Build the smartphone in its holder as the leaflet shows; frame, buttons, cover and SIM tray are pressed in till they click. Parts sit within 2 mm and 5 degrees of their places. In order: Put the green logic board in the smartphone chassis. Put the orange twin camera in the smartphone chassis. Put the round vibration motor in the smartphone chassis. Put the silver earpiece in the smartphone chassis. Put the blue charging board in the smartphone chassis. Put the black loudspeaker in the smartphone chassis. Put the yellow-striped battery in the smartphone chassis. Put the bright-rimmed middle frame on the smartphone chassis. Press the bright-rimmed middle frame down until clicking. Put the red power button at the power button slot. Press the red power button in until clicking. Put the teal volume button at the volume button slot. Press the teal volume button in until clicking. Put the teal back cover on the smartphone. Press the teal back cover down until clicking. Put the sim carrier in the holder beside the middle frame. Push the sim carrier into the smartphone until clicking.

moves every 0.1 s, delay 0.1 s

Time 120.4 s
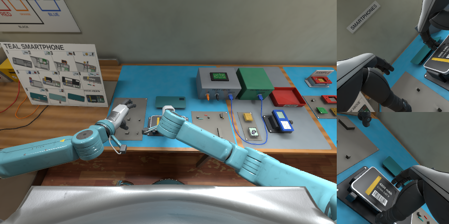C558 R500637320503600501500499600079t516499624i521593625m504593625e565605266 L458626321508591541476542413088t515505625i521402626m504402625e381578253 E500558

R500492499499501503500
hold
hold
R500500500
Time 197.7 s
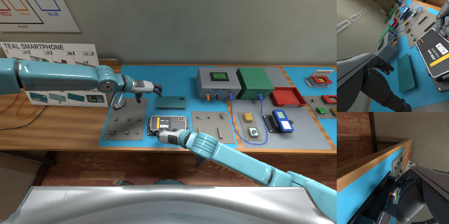C558 R499639311491568572401499489002t518534606i518558608m506544567e591605249 L478623345508597523406515468088t515505625i521402626m504402625e398545293 E500558

hold
R500500500501500500500
hold
hold
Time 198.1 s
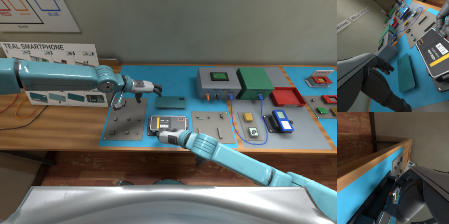C558 R499639311491567573401499489002t518534606i518558608m506544567e591605249 L478623345508597523406515468088t515505625i521402626m504402625e398545293 E500558

R500500500501500500500
hold
hold
R499500500501500500500
hold
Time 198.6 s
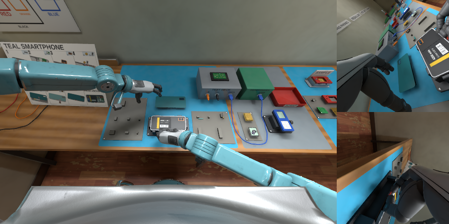C558 R499639311491567574401499489002t518534606i518558608m506544567e591605248 L478623345508597523406515468088t515505625i521402626m504402625e398545293 E500558

R500500499
R501500500501500500500
R500500500
R500500500
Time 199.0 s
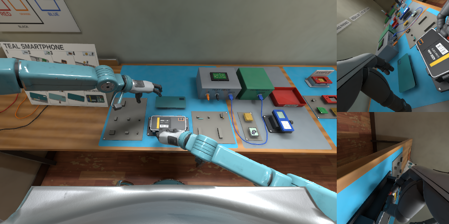C558 R499639311491566575401499489002t518534606i518558608m506544567e591605247 L478623345508597523406515468088t515505625i521402626m504402625e398545293 E500558

R500500500501500500500
hold
hold
hold
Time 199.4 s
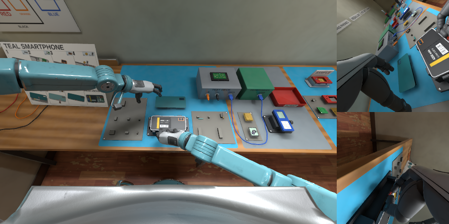C558 R499639311491565576401499489002t518534606i518558608m506544567e591605247 L478623345508597523406515468088t515505625i521402626m504402625e398545293 E500558

R500498498
R500495496
R501491496
R504489498
R516490505498500500500
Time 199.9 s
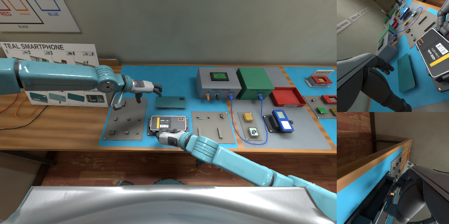C558 R499637310491565576401499489002t518534606i518558608m506544567e591605247 L478623345508597523406515468088t515505625i521402626m504402625e398545293 E500558

R529493513497500500500
R540497519495500501500t499501500i501496498m500500501
R545502522494500501500
R548505524494500501500
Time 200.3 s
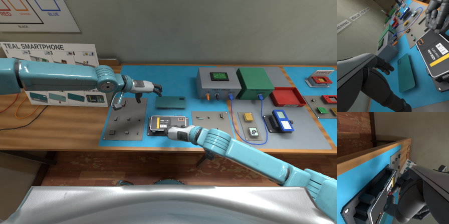C558 R510634314491568573401498489002t518534606i518558608m506544567e601598251 L478623345508597523406515468088t515505625i521402626m504402625e398545293 E500558

R548507523495499501500
R548508522495499501500
R546509522494500501500e523463515
R538508519495501500500
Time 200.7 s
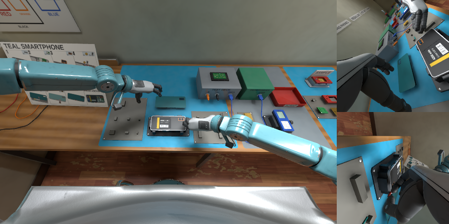C558 R530637324489573567401496488002t517533607i519557608m506544568e616582257 L478623345508597523406515468088t515505625i521402626m504402625e398545293 E500558

R530507514496500500500
R526507512496500501500
R525508512
R521509510497501500500
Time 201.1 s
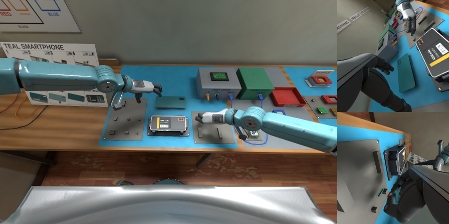C558 R544640331489577562401494489002t517533607i519557608m506544568e621570263 L478623345508597523406515468088t515505625i521402626m504402625e398545293 E500558

R514507506
R507504503
R503502501
hold
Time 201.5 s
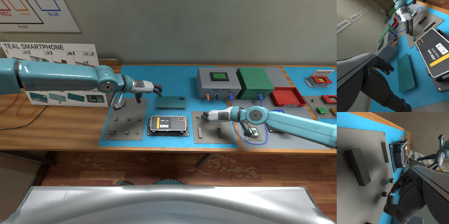C558 R551643334489579561401494490002t517533607i519557608m506544568e621570263 L478623345508597523406515468088t515505625i521402626m504402625e398545293 E500558

hold
R500501500
R500503500i500498499
Rt500501500i500499500
Rt500499500i500501500
